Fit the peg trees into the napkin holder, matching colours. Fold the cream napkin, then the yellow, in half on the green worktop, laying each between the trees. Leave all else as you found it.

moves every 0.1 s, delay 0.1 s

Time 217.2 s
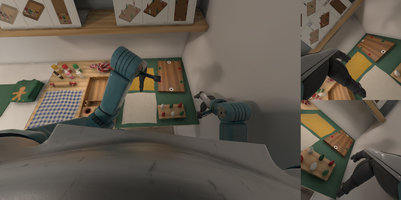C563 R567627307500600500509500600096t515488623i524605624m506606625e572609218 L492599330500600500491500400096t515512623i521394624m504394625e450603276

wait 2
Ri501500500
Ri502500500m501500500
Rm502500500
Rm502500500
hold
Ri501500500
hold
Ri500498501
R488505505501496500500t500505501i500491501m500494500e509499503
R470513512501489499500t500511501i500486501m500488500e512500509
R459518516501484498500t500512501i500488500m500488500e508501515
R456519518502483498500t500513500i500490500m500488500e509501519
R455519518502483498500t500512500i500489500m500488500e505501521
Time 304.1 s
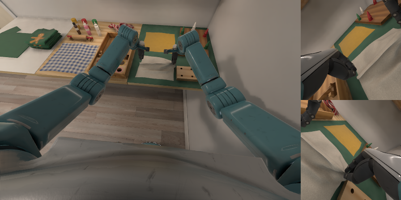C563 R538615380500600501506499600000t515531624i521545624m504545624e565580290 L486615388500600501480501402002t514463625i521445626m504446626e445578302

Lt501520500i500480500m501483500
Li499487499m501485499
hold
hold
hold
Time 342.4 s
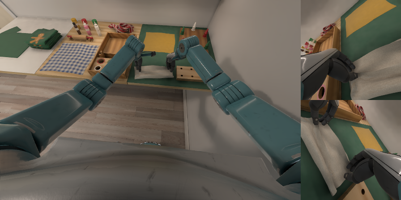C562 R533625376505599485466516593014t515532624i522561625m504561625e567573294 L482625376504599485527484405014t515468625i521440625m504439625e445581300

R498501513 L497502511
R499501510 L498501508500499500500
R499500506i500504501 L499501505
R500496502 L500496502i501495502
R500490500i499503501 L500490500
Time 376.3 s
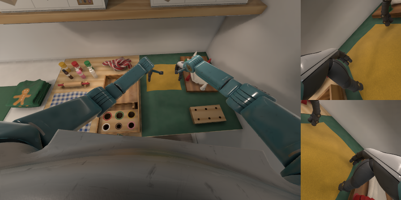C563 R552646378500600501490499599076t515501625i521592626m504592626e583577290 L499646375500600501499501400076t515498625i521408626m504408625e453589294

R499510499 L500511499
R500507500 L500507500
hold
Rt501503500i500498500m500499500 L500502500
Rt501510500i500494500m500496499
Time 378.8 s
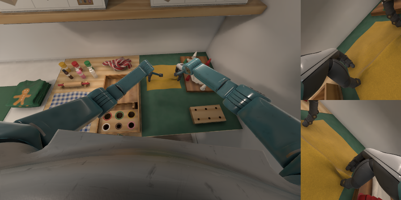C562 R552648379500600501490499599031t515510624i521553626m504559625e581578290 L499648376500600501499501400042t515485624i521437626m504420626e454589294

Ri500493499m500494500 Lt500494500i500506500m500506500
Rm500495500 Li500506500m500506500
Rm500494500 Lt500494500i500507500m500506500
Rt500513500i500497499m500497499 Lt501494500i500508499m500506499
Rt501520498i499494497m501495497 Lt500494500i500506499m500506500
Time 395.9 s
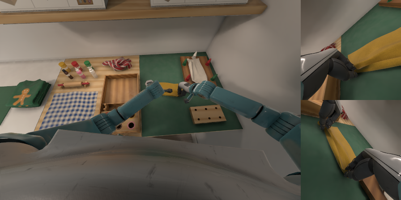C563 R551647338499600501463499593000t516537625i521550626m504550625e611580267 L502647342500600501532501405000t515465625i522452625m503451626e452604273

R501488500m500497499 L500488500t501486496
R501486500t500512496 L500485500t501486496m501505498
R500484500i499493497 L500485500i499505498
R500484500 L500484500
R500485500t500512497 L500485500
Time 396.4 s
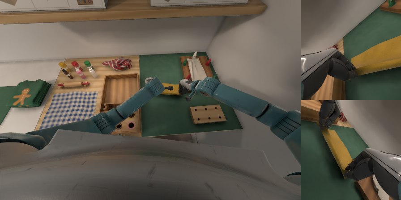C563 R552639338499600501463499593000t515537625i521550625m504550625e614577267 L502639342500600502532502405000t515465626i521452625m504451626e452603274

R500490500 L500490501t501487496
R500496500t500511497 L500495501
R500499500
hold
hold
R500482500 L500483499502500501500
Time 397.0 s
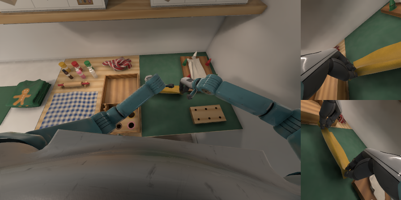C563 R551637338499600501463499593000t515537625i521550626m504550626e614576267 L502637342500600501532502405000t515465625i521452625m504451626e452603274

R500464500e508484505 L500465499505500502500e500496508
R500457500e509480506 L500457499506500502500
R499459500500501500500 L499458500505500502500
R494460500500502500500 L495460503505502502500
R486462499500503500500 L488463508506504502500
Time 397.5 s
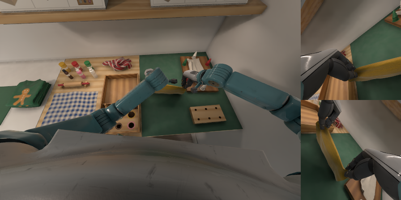C563 R551619339499600501464499593000t515537625i521550626m504550626e617568270 L501618343497599510531511406000t515466625i521452625m504451626e452600279

R474470498501506500500 L477471515506507502500
R464479497502509500500 L469479522505510502500
R457486496502510501500 L465487526505512501500e460496509
R454490496502510501500e462510528 L464491527504512500500e457495507
R453492497502511500500e457509529 L464492526504512500500
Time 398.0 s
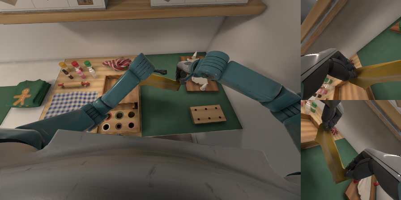C563 R534606337499600504477496597000t515537625i521550626m504550626e604571282 L487606353497598521515521403000t515466625i521452625m504451626e436598284

R453492497502511500500e452508527 L466491525504512500500
R453492497502510500500e449507523 L468492524504512500500
R453492498502509500500e447504520 L469492524504512500500
R453492499502510500500e446501517 L470493523504512500500
R452493499502510500500e445498514 L471493521504512499500
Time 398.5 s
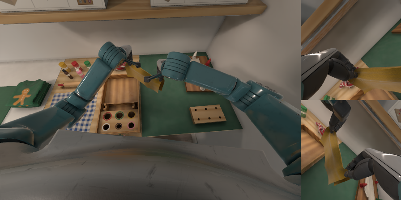C563 R506601336500600508498492600000t515537625i521551626m504550626e577574294 L468601368502596528491528405000t515466625i521452625m504451626e417592285

R452492500502509500500 L472492520504511499500
R456493500502508500500e450490508 L475493519504510499500
R473496500501505500500e470490505 L485496512
R491498500 L495498504501502500500
R501500500i499492497
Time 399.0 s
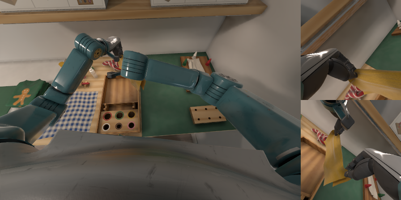C563 R489598336501599510510490599000t515537625i521551626m504550626e557570298 L459598375508594532478533408000t515466625i521453625m504451626e407587284

hold
L499501500
hold
hold
hold
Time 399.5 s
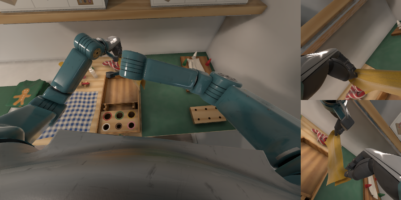C563 R489598336501599510510490599000t515537625i521551626m504550626e557570298 L458598375508594532478533408000t515466625i521453625m504451626e407587284

hold
hold
hold
hold
hold
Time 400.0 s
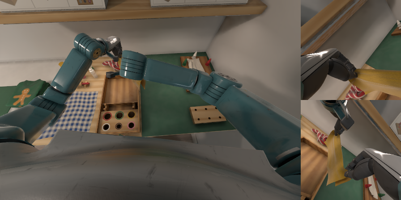C563 R489598336501599510510490599000t515537625i521551626m504550626e557570298 L458598375508594532478533408000t515466625i521453625m504451626e407587284

hold
hold
hold
hold
hold
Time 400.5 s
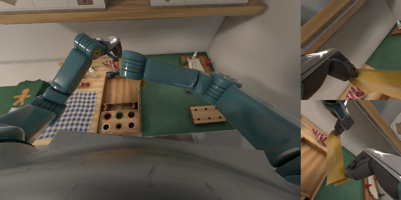C563 R489598336501599510510490599000t515537625i521551626m504550626e557570298 L458598375508594532478533408000t515466625i521453625m504451626e407587284

hold
hold
hold
hold
B501499498
B502497489
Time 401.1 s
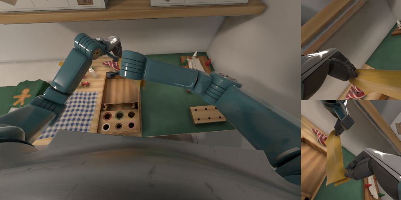C563 R489598336501599510510490599000t515537625i521551626m504550626e557570298 L458598375508594532478533408000t515466625i521453625m504451626e407587284

B505494476
B508490463
B511487451
B513485442
B514483435
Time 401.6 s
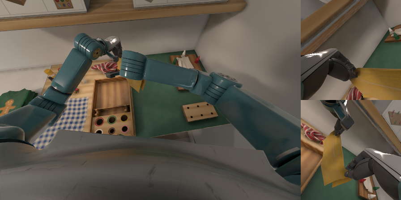C563 R489598336501599510510490599000t515537625i521551626m504550626e560570297 L458598375508594532478533408000t515466625i521453625m504451626e410587287

B514481430
B515480427
B515480427
B514481431
B513483436
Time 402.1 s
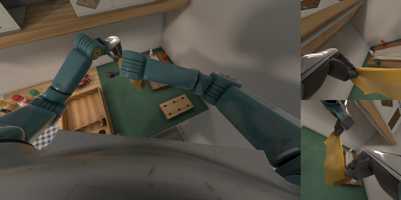C563 R489598336501599510510490599000t515537625i521551626m504550626e560570297 L458598375507594532478533408000t514466625i521453625m504451626e410587287

B512485444
B510488454
B508491465
B505495477
B502498490
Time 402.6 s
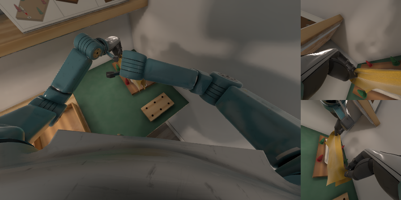C563 R489598336501599510510490599000t515537625i521551626m504550626e557570297 L458598375507594532478533408000t514465625i521453625m504451626e407587284

hold
hold
B500500499
hold
hold
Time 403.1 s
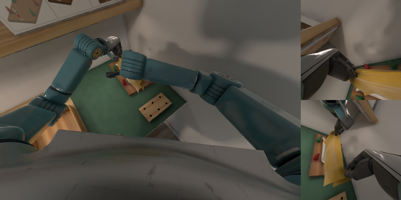C563 R489598336501599510510490599000t515537625i521551626m504550626e557570298 L458598375508594532478533408000t514465625i521453625m504451626e407587284

hold
hold
hold
hold
hold
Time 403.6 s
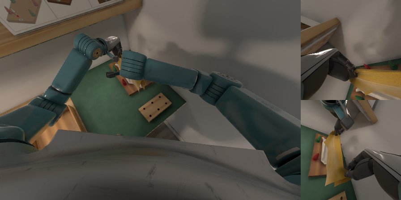C563 R489598336501599510510490599000t515537625i521551626m504550626e557570298 L458598375508594532478533408000t514465625i521453625m504451626e407587284

hold
hold
hold
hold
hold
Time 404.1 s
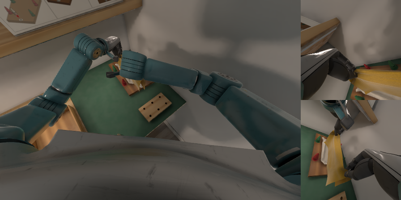C563 R489598336501599510510490599000t515537625i521551626m504550626e557570298 L458598375508594532478533408000t514465625i521453625m504451626e407587284

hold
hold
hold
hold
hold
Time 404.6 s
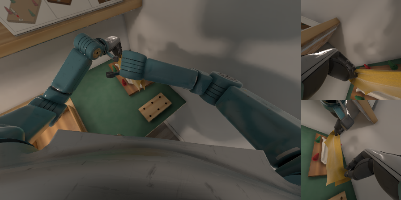C563 R489598336501599510510490599000t515537625i521551626m504550626e557570298 L458598375508594532478533408000t514465625i521453625m504451626e407587284

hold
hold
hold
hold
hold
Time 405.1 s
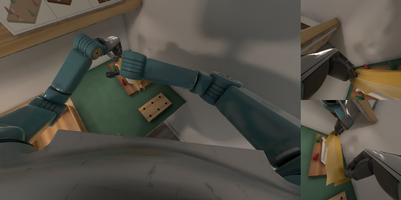C563 R489598336501599510510490599000t515537625i521551626m504550626e557570298 L458598375508594532478533408000t514465625i521453625m504451626e407587284

R497500519502495500500e505484508 L498500519505498499500
R495500538503491500500e508470514 L497501538510496498500
R496500547504490500500e506473511 L497502547513495497500
R495500546504489500500e502483507 L496501547514495497500
R494500544505489500500e499480507 L496500545514495498500
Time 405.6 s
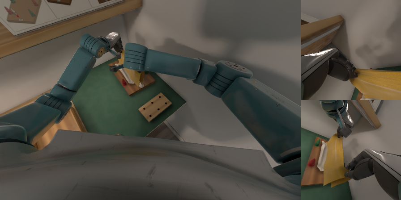C563 R487598351500599515498485599000t515537625i522552626m504550625e559560302 L457598391509589546484546413000t514465625i521453625m504451626e414588289

R495502543505490501500e497475508 L496503544513495498500
R499509537503492501500e498485504 L500510537510496499500
R504518528502494501500e498501500 L504519527507498499500
R507524517e501510497 L507524517504499500500
R510527510 L509527510
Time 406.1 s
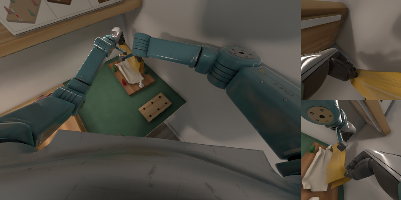C563 R486603370497598520484480597000t516537625i522552626m504550625e557555303 L457603411508579561491561422000t515466625i521453625m504451626e427587295

R513524508 L512523508
R513520508 L512518509
R511517507 L510515507500499500500
R506515503501499500500 L505515504498498500500
R496512496 L496511498497498500500
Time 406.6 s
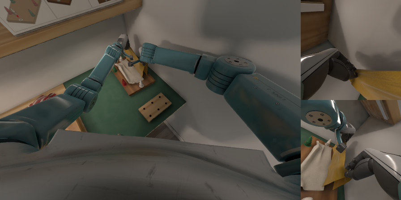C563 R491614374497598520484479597000t516537625i522552626m504550625e559561302 L463614415507579561491561422000t515466625i521453625m504451626e437586297

R487510490 L487508492496497500500
R481510486501499500500 L480509488494495501500
R480512485502499500500 L479510487492494501500
R479514485502499500500 L480512487491493500500
R480516485502499500500 L479515487490493500500
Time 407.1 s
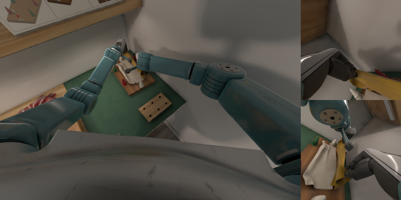C563 R484620369496597523482477596000t516537625i522552626m504550625e553565300 L455620409502585553497553415000t515466625i521453625m504451626e433590294

R481518486502498500500 L481517488490493500500
R484521487 L484519490490493500500
R486522489502499501500 L486520491491493500500
R487521490502499501500e487519487 L487520492492494500500
R489518491 L489517494493495499500
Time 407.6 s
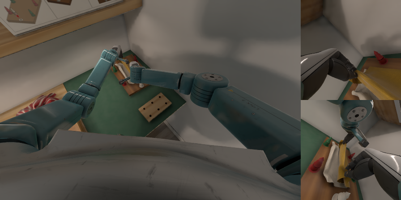C563 R475630363495596526481473594000t515537625i522552626m504550625e545573295 L446630403496593537509537408000t515466625i521453625m504451626e432591292

R491515493501499500500 L492514496495496499500
R493513494 L493512496496497500500
R493513494 L493512496496497500500
R493513494501499500500 L493512496496497499500
R494512495 L494511497497498499500
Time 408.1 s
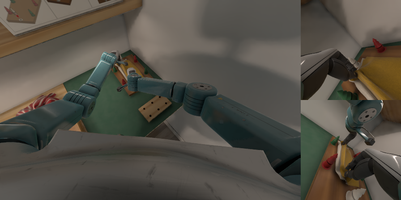C563 R470638360494596528479472594000t515537625i522552626m504550625e540576291 L442638400496596528516528405000t515466625i521453625m504451626e433590293

R497508497 L496507498498499500500
R499503498
R499501499
hold
hold
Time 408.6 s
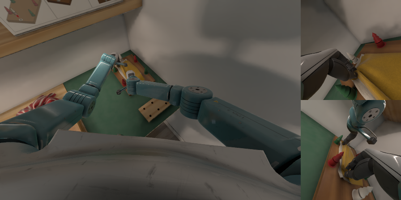C563 R469640359494596528479471594000t516537625i522552626m504550625e539577289 L441640399495596526517526405000t515466625i521453625m504451626e433590293

Ri499491497m500498499 Li499504499
Rt500505498i499497499m500503500 Lt501492498i500498501m500498499
Rt500495499i500510501m500513500 Lt501503499i500487502m500487500
Rt499488499i499512499m500518500 Lt501510499i500481501m500484500
Rt499486500i500518499m500515500 Lt500513499m500485499
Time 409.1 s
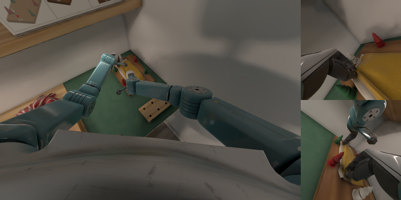C563 R469640359494596528479472594012t515533624i521557627m504561625e539577289 L441640399495596526517526405012t515468624i521442626m504440626e433590293

R500499500t500491500 Lt500508500i500489499m500490499
Ri500507499
hold
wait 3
L500499500
R500499500
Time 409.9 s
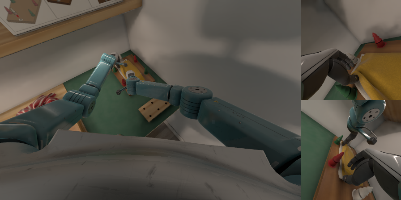C563 R469640359494596528479471594030t515524624i521569625m504569625e539577289 L441640399495596526517526405030t515476624i521431625m504430625e433590293

L500499500
R501499500 L500499500
R501499500 L500499500
R500498500 L500498500
R500492500 L500492500
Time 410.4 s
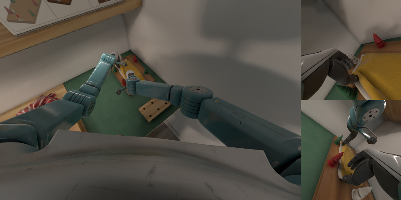C563 R469639359494596528479472594030t515524624i521569625m504569625e539577290 L441639399495596526517526405030t515476624i521431625m504430625e433590293

R500485500501500501500 L500485500
R500479500503500501500 L500479499503500500500
R500476499506500501500 L500476499506500501500
R499473497510500502500e513497506 L499473498511500502500
R499473497513500503500e512501502 L499472497513500503500
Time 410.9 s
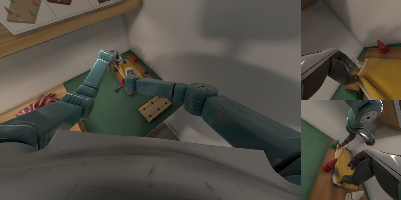C563 R469628358492593536480463591030t515524624i521569625m504569625e545575293 L441628399494594535517535408030t515476624i521431625m504430625e430593289

R499482498509500502500e507506498 L499481498509500502500
R500493499e502506496 L500492500
R500499501e500503498
R500500501
hold
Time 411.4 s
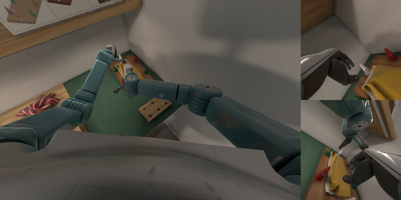C563 R469623358490589544480455587030t515524624i521569625m504569625e547577292 L440623399492591542516543411030t515476624i521431625m504430625e429595287

hold
R507509506496500499500 L507509505495500499500
R513518511491500498500 L513518511491500498500
R514522512489500498500 L514522513489500498500
R511520510490500498500 L511522510490500498500
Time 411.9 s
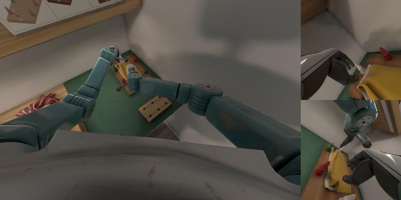C563 R473629361493594534480465591030t515524624i521569625m504569625e547577292 L444629402494595532517532407030t515476624i521431625m504430625e434590293

R505517505493500499500 L505518504494500499500
R500514500 L500514500497500499500
R495511496 L496511497
R493509496 L493509495
R493506495 L492506495
